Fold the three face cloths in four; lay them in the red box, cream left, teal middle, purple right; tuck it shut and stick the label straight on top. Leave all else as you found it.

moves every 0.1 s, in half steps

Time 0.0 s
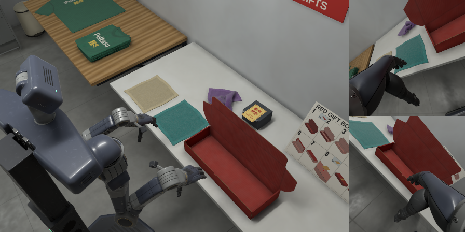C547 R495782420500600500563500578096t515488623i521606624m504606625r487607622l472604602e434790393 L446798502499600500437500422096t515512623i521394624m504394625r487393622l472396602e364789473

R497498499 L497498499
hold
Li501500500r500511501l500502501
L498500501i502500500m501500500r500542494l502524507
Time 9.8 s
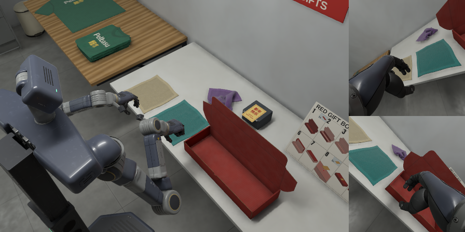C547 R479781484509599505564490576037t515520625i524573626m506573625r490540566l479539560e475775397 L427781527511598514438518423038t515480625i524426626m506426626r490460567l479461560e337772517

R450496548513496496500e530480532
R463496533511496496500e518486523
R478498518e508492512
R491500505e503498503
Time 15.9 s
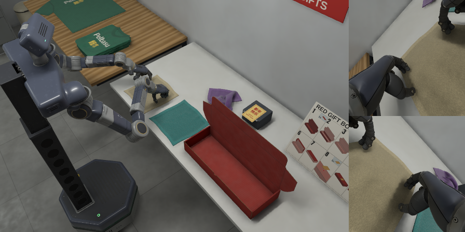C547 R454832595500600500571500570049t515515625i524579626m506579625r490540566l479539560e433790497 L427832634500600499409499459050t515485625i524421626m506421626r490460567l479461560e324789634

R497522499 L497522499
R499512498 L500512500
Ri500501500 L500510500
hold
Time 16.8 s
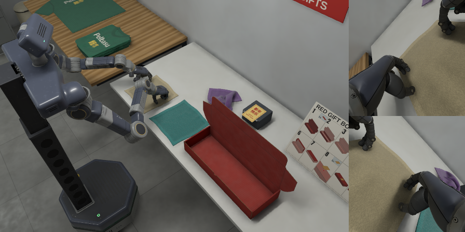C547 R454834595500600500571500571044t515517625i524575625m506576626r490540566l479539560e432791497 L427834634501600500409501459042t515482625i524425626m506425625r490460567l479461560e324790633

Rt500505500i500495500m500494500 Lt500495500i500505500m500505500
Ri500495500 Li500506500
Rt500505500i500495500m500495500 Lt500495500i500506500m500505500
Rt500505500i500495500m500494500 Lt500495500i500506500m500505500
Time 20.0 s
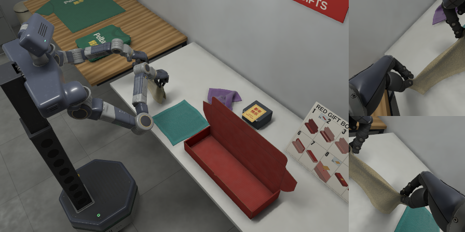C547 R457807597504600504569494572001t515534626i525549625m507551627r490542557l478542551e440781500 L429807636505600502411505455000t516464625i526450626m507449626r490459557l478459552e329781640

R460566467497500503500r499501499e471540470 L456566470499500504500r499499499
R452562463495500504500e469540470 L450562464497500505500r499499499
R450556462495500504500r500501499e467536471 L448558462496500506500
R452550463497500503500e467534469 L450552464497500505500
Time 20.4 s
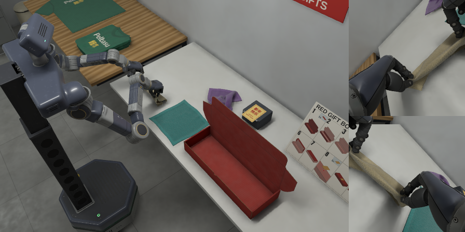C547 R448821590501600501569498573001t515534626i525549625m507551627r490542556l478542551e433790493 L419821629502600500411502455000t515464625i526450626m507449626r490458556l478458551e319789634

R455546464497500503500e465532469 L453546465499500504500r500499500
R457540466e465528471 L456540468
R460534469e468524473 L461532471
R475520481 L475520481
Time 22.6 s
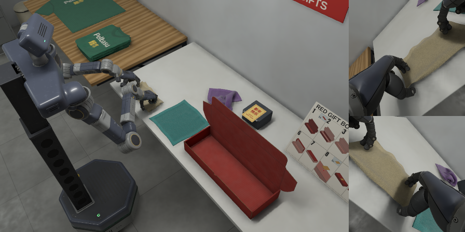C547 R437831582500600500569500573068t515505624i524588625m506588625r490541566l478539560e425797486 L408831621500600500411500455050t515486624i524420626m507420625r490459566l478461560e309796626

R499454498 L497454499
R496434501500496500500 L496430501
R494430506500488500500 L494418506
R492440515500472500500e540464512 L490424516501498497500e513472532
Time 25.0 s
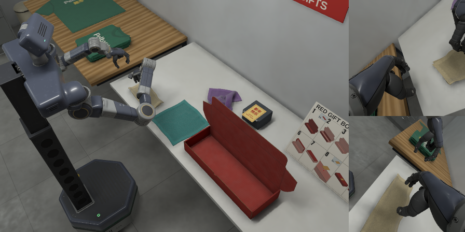C547 R427809603500600500441500580068t515505624i524588625m506588625r490541566l478539560e444772509 L396802645507600504420508441050t515486624i524420626m507420625r490459566l478461560e300788632

hold
hold
R507540508500504500500
R513580519500506500500
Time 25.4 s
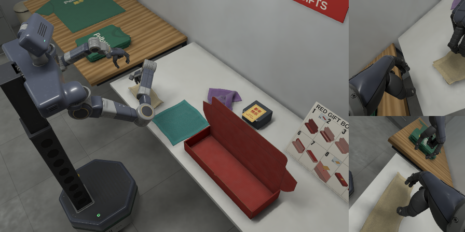C547 R428815605500600500442500582068t515505624i524588625m506588625r490541566l478539560e443774509 L396802645507600505420508441050t515486624i524420626m507420625r490459566l478461560e300788632

R513594519500506500500
R512588517500506500500e481524513
R507562508
R500532500502502499500
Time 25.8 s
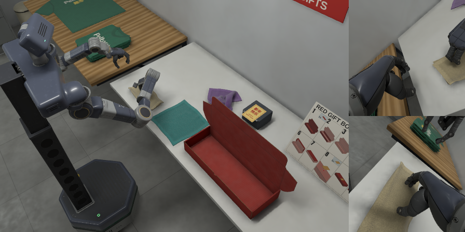C547 R430831608500600499445500583068t515505624i524588625m506588625r490541566l478539560e439780512 L396803645507600504420508441050t515486624i524420626m507420625r490459566l478461560e300788632

R499520498
R499516498
R499510496
hold
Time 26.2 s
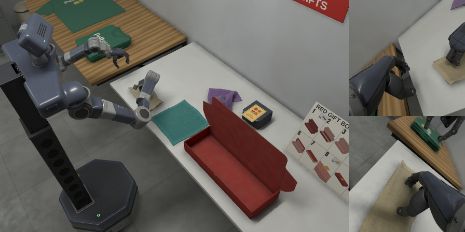C547 R430833608500600501445499584068t515505624i524588625m506588625r490541566l478539560e438781511 L396802645507600505420508441050t515486624i524420626m507420625r490459566l478461560e300788632

Rt500501500m500501500
hold
Rt500505500i500495500m500496500
R499506498t500506500m500495500
R499504498i500494500
Rt500506500i500494500m500495500
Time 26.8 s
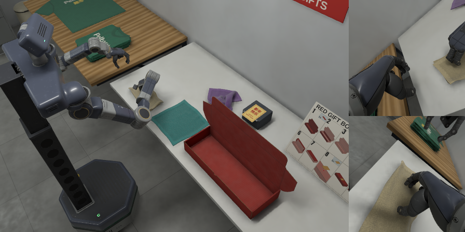C547 R430833608500600501445500584061t515508624i524584625m506584625r490541566l478539560e438781512 L396802645507600505420508441050t515486624i524420626m507420625r490459566l478461560e300788632

R501504496t500505500i500495500m500495500
Rt500505500i500495500
Rt500505500i500495500m500495500
R499504496t500505500i500495500
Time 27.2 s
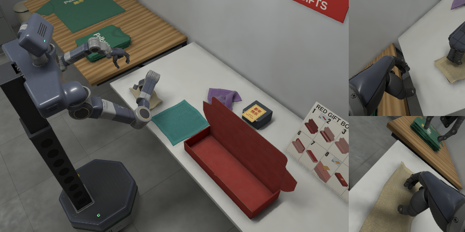C547 R430833608500600501445500584053t515511624i524579625m506579625r490541566l478539560e438781512 L396802645507600505420508441050t515486624i524420626m507420625r490459566l478461560e300788632

Rt500505500i500495500m500496500
Rt500505500i500495500m500496500
Rt500505500i500495500m500496500
Rt500505500i500495500m500496500
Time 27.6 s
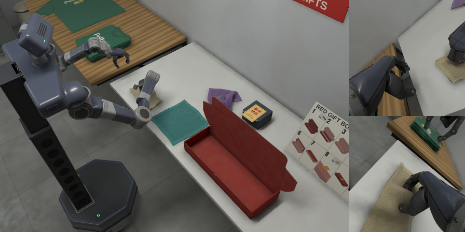C547 R430833608500600501445500584045t514514624i524574625m506575625r490541566l478539560e438781512 L396802645507600505420508441050t515486624i524420626m507420625r490459566l478461560e300788632

Rt501505500i500495500m500496501
Rt501505500i500495500m500496501
Rt501505500i500495500m500496500
Rt500505500i500495500m500495500
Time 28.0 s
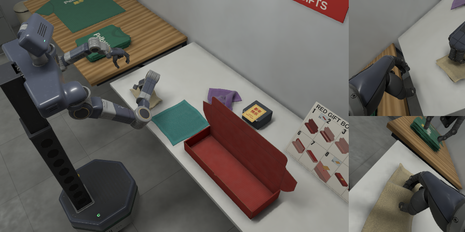C547 R430833608500600501445499584036t515518624i524569625m506570625r490541566l478539560e438781512 L396802645507600505420508441050t515486624i524420626m507420625r490459566l478461560e300788632

Rt500505500i500495500m500495500
Rt500505500i500495500m500496500
Rt500505500i500495500m500495500
Rt500505500i499494500m500495500
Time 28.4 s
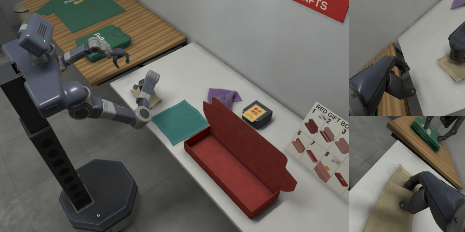C547 R430833608500600501445499584027t515522624i524564626m506565625r490541566l478539560e438781512 L396802645507600505420508441050t515486624i524420626m507420625r490459566l478461560e300788632

Rt500505500i499494500
Rt501506500i500494500m500495500
R499502496t501506500i500494500m500495500
R499486496t501506500i500494500
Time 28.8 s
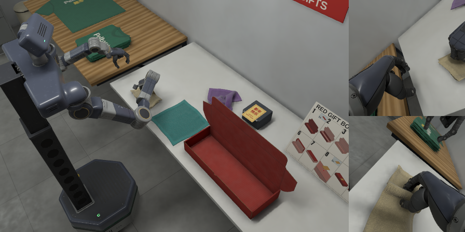C547 R430833608500600500445500584017t515526625i524558626m506559625r490541566l478539560e438781512 L396802645507600505420508441050t515486624i524420626m507420625r490459566l478461560e300788632

R499468496t500507500i500493500m500495500
R499456498t500507500i500493499m500495500
R499452498t500507500i500492499m500495500
R499448496t500509499i499493498m500494500
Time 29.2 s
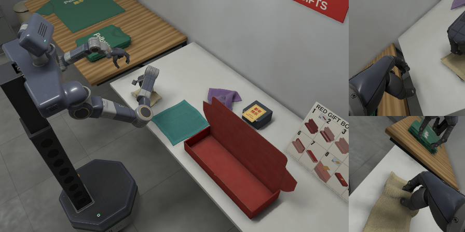C547 R430823608500600500445500584010t515529626i525552626m507555626r490541566l478539560e440778511 L396802645507600505420508441050t515486624i524420626m507420625r490459566l478461560e300788632

R501442497t500504498m500494499e516472503
R503426497500498500500t500504498i499497499m500493499e521462506
R506412494500496500500t500510498i498497499m499497498e521458508
R508404493500496500500t501517497i498495498m499495497r500500499l501500499e520456510
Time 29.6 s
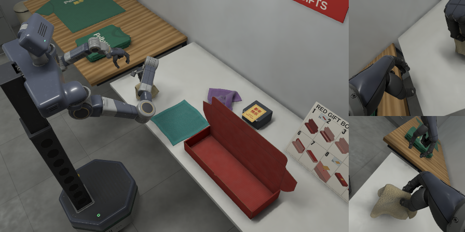C547 R432806608500600500444500583009t515528626i524551626m506552626r490541566l478539560e444771512 L396802645507600504420508441050t515486624i524420626m507420625r490459566l478461560e300788632

R510404492500496500500t501522495i497492497m499494496r500500497l501500497e518454511
R510404491500494500500t501522494m499492496e517452513
R510412491500494500500i497490496r500500497e514452512
R506446494r500500497l500500498
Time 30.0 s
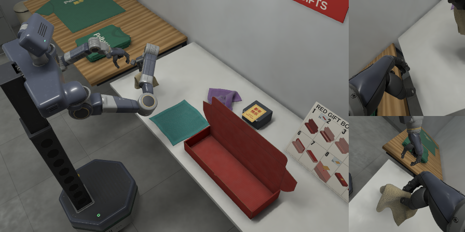C547 R434787606500600501441500581006t515531626i524552626m506553626r490541562l479539557e448761514 L396802645507600505420508441050t515486624i524420626m507420625r490459566l478461560e300788632

R501482497t501521493l501500498
Rr500500497l501501498
Rr500500497l500501498
Rm500491496l500500498
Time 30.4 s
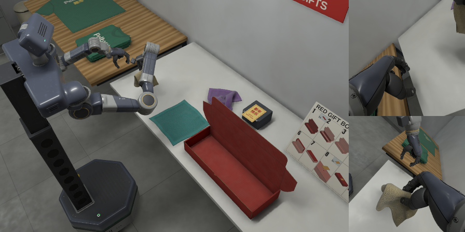C547 R434786606500600500441500581006t515531626i524552626m506553626r490541559l479540554e448759514 L396802645507600504420508441050t515486624i524420626m507420625r490459566l478461560e300788632

Rr500501497l500500498
R499500496l500501498
R501500496
Rr499501499l500501499
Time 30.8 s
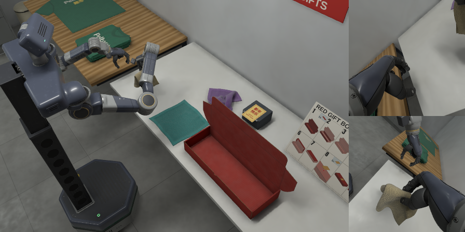C547 R434786606500600500441500581006t515531626i524552626m506553626r490541557l478541552e448760514 L396802645507600505420508441050t515486624i524420626m507420625r490459566l478461560e300788632

Rr499501499l500501499
hold
Rr500501499
hold
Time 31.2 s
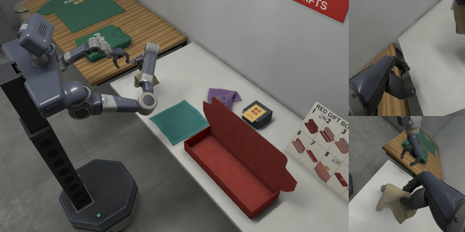C547 R434786606500600500441500581006t515531626i524552626m506553626r490542556l478542551e448760514 L396802645507600505420508441050t515486624i524420626m507420625r490459566l478461560e300788632

B500497500
B500489500
B500478500
R503498491 B501468500
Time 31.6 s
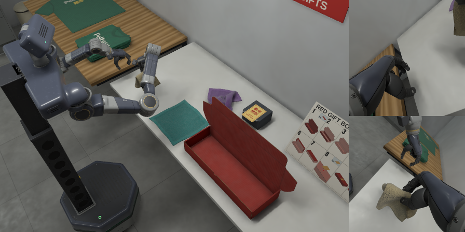C547 R437786602501600500441500580006t515531626i524552626m506553626r490543556l478542551e451760510 L399803641507600504420508441050t515486624i524420626m507420625r490459566l478461560e303788628

B501458500
B501449501
B501443501
B502439501
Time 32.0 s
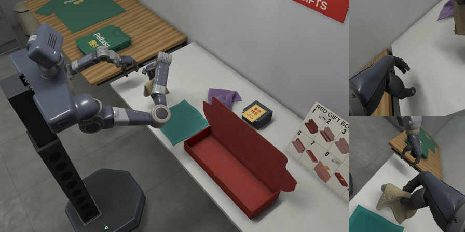C547 R452786582500600500441500580006t515531626i524552626m506553626r490543556l478542551e464760493 L414802621507600505420508441050t515486624i524420626m507420625r490459566l478461560e316788611

B502437500
B501436500
B501438500
B501441501
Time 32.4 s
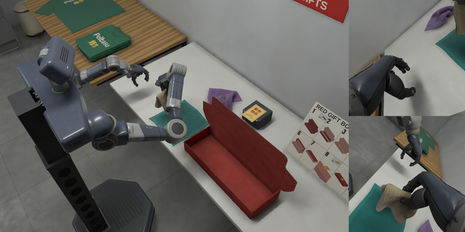C547 R470786560500600500441500580006t515531626i524552626m506553626r490543556l478542551e482760471 L431802599507600505420508441050t515486624i524420626m507420625r490459566l478461560e333788588

B501446501
B501453500
B501462500
B501472500
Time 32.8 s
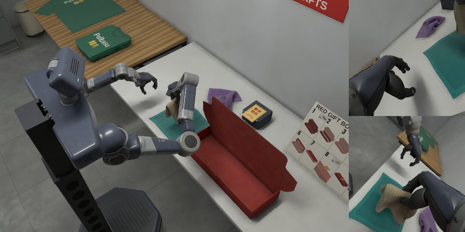C547 R482786544500600501440499580006t515531626i524552626m506553626r490543556l478542551e495760454 L443802583507600505420508441050t515486624i524420626m507420625r490459566l478461560e346788571

B501483500
B500493500
hold
hold
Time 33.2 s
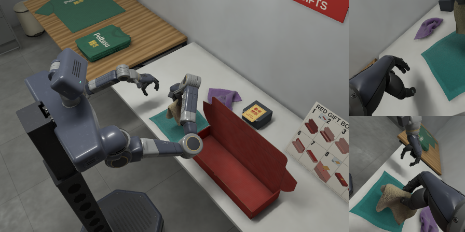C547 R483786543500600500440500580006t515531626i524552626m506553626r490543556l478542551e498760450 L444802582507600505420508440050t515486624i524420626m507420625r490459566l478461560e349788568

hold
hold
hold
hold
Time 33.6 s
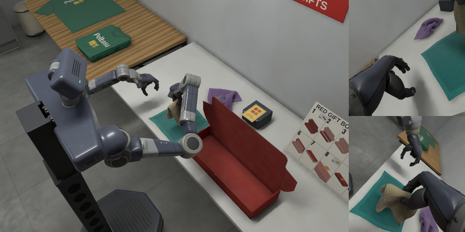C547 R483786542500600500440500580006t515531626i524552626m506553626r490543556l478542551e497760450 L445802581507600505420508441050t515486624i524420626m507420625r490459566l478461560e349788568

hold
hold
hold
hold
hold
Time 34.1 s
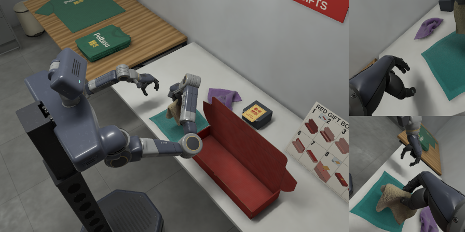C547 R483786542500600500440500580006t515531626i524552626m506553626r490543556l478542551e497760450 L444802581507600505420508441050t515486624i524420626m507420625r490459566l478461560e349788568

R541498463
R580498430
R593498413e512502435
R590500409e509500436
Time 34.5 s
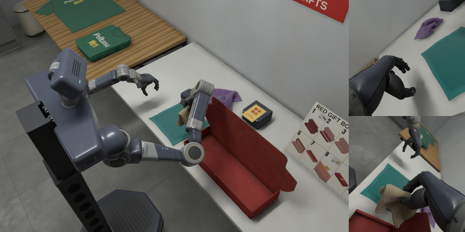C547 R500786528500600501440500580006t515531626i524552626m506553626r490543556l478542551e499761440 L445802581507600505420508441050t515486624i524420626m507420625r490459566l478461560e349788568

R582504404e504504436
R568512406e498508437
R546534428
R525558456
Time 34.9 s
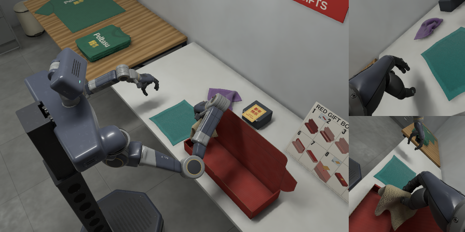C547 R513792510500600501440499580006t515531626i524552626m506553626r490543556l478542551e499763427 L445802581507600505420508441050t515486624i524420626m507420625r490459566l478461560e349788568

R512574479
R504580492
R504582492495502497500e488526496
R508578485492502494500
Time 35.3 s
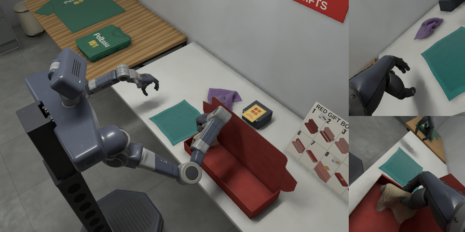C547 R515810507501600498441502581006t515531626i524552626m506553626r490543556l478542551e495771424 L445803581507600505420508441050t515486624i524420626m507420625r490459566l478461560e349788568

R518570471491500492500
R526562458491498492500
R534556451489500493500
R538550448489500491500
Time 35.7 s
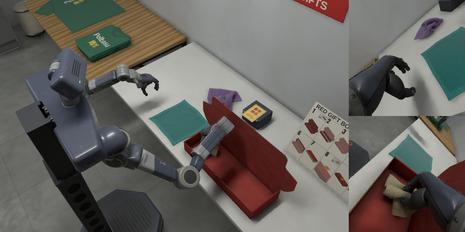C547 R522824498506599491441511580006t515531626i524551626m506552626r490543556l478542551e493775422 L445802581507600505420508441050t515486624i524420626m507420625r490459566l478461560e349788568

R538544443491500492500
R537536446494500494500e499496484
R522522465m499492496
R508510485
